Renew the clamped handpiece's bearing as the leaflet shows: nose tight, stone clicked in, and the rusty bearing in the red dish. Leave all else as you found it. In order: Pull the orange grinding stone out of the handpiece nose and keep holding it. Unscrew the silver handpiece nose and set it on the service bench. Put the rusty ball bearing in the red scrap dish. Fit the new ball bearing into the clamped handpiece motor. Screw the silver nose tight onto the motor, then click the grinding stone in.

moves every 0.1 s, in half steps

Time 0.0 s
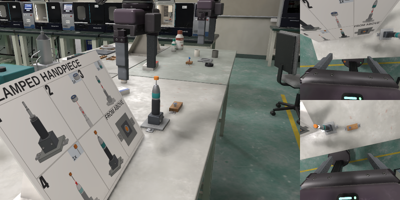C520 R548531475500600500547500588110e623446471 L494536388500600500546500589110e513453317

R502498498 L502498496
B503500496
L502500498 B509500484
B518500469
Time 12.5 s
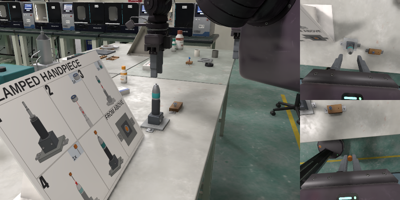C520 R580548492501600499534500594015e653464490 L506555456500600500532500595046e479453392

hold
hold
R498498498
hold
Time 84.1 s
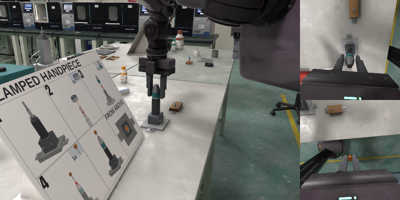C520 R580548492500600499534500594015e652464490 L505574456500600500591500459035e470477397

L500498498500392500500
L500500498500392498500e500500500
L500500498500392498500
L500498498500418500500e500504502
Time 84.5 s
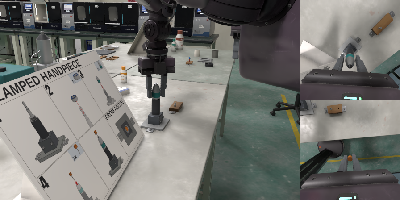C520 R580548492500600499534500594015e652464490 L506574456500600500592500539035e470478397

L500498496500460500500
hold
hold
L500500498
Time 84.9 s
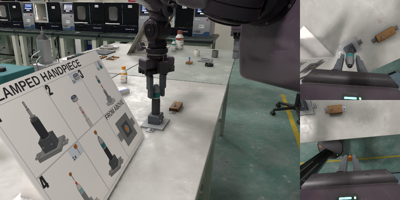C520 R580548492500600499534500594015e652464490 L506574456500600500584500555035e470478397

L500500498500502500464
hold
hold
hold
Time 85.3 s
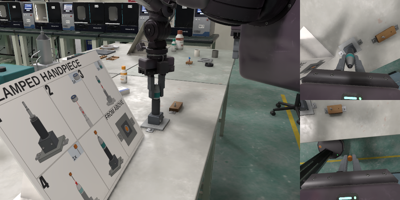C520 R580548492500600499534500594015e652464490 L505574456500600499584500554026e470478397

hold
hold
L500498498502524500500
L500498498502568500500
L500498498500598500500e510480507
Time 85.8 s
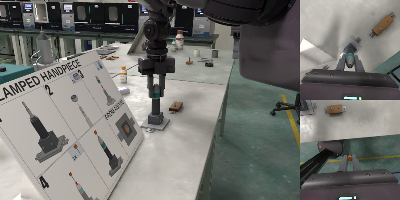C520 R580548492500600500534500594015e652464490 L505574456500600500597500523025e470477397

L500498498500606500500
L500498498500608500500
L500498498500608500500e514474507
L500498498500608500500
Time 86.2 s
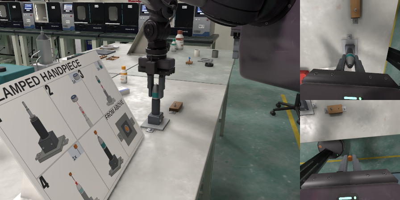C520 R580548492500600499534500594015e652464490 L505574456500600500583500443025e472472398

L500498496500608500500
L500498496500608500500e514476507
L500498496500608500500
L500498496500608500500
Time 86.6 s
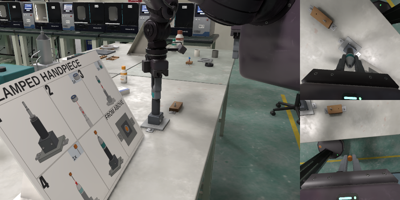C520 R580548492500600499534500594015e652464490 L505574456500600500514500401025e475467399

L500498496500608500500
L500498496500608500500e508492505
L500498496500606500500e504502504
L500498496500606500500e502502502
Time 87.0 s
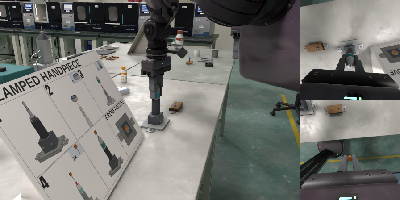C520 R580548492500600499534500594015e652464490 L505574456500600500437500423025e476464399

L500498496500608500500e502500502
L500498496500608500500e502502504
L500498496500608500500e502502504
L500498496500608500500e502502504
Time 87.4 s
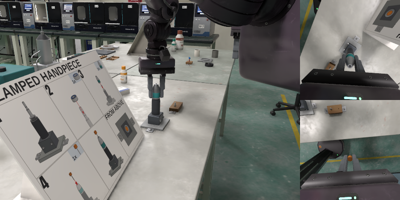C520 R580548492500600499534500594015e652464490 L505574456500600500401500484025e476464399

L500498496500608500500e502502504
L500498496500608500500e502502504
L500498496500608500500e502502504
L500498496500608500500e502502504
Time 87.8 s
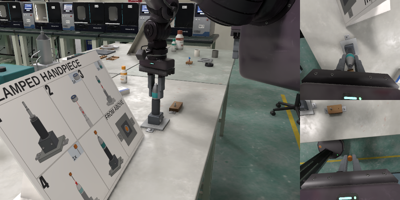C520 R580548492500600499534500594015e652464490 L505574456500600500422500562025e476464399

L500498496500608500500e502500502
L500498496500608500500e504502504
L500498496500608500500
L500498496500608500500
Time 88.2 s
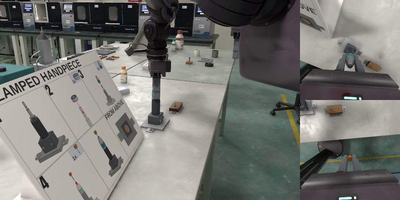C520 R580548492500600499534500594015e652464490 L506574456500600500503500600025e477463400

L500498496500608502500
L500498496500584500510
L500498496500540500500
hold
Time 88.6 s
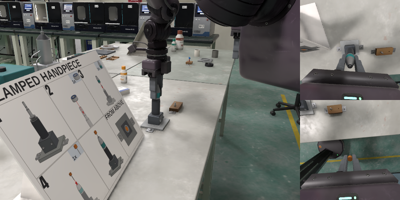C520 R580548492500600499534500594015e652464490 L506574456500600500550500587031e480459400

hold
hold
hold
L500500498500476500500
L500500498500432500500
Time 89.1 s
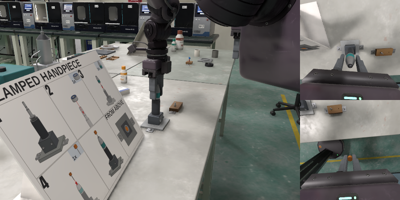C520 R580548492500600499534500594015e652464490 L506574456500600500543500590035e480460400

L498500498500402500500
L498498498502392500500
L500498498502392500500e486522497
L500500496500392500500
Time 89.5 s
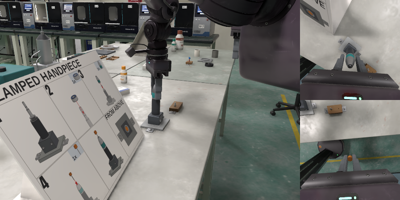C520 R580548492500600499534500594015e652464490 L506574456500600500476500597035e476465399

L500498498500392500500
L500498498500392500500
L500500498500392500500
L500500496502392500500
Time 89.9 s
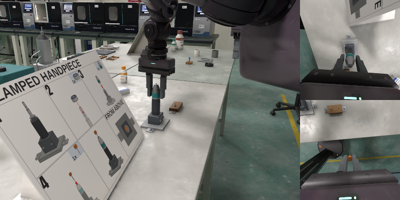C520 R580548492500600499534500594015e652464490 L505574456500600500412500548035e472471398

L500498496502392500500e492520497
L500498496500392500500
L500498498500394500500
L500500498500394500500
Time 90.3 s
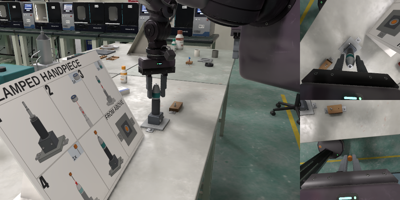C520 R580548492500600500534500594015e652464490 L506574456500600500406500467035e470476397

L500500498500392500500e498510502
L498500496500392500500e504494504
L500498496500392500500
L502498498502392500500e500504502
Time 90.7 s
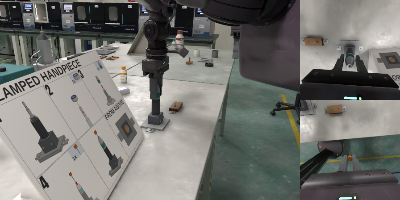C520 R580548492500600499534500594015e652464490 L506574456500600500470500405035e470478397

L500500498500394500500e502496502
L500498498500394500500e504498504
L500498498500392500500e502498502
L500498498500392500500
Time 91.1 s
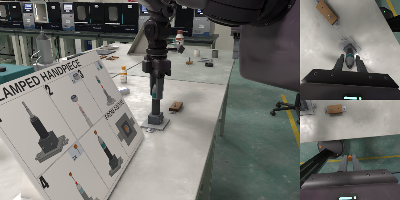C520 R580548492500600499534500594015e652464490 L506574456500600500540500409035e470477397

L500500496500392500500e500502502
L498500496500392500500e502496502
L500498498500392500500e502496502
L500500498500392500500e502496502
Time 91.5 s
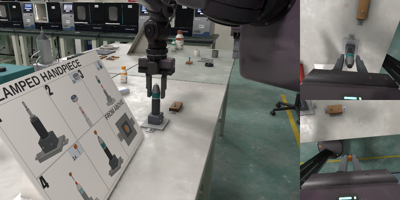C520 R580548492500600499534500594015e652464490 L506574456500600500598500478035e470477397

L500498498502392500500
L500498498502392500500
L498500496500418500500e496514500
L500500496500462500500
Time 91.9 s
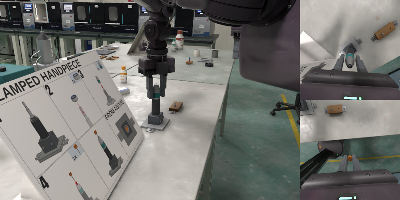C520 R580548492500600499534500594015e652464490 L505574456500600500586500551035e469480397

hold
hold
hold
L500498498500500500464
hold
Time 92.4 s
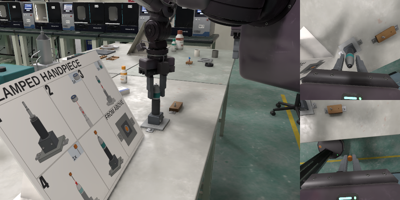C520 R580548492500600499534500594015e652464490 L506574456500600500584500554035e469480397

hold
hold
hold
hold
